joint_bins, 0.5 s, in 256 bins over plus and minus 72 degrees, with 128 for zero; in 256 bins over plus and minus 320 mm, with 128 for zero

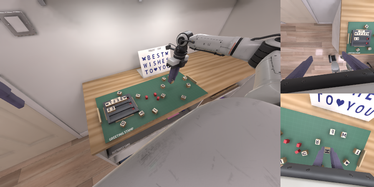R joints 103 79 -108 88 -87 84 11, 426 -521 76, 1 0 -100, -5 -100 0, 25. L joints 123 41 -98 95 -63 102 -125, 440 200 297, 0 0 -100, 0 -100 0, 128. Torso joints 325. Base. Camera 134 -46 493, 55 -39 -74, -58 -82 0

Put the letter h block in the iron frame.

125 112 132 153 128 126 225 42 128 128 128 128 128 128 128 255 128 128 128 128
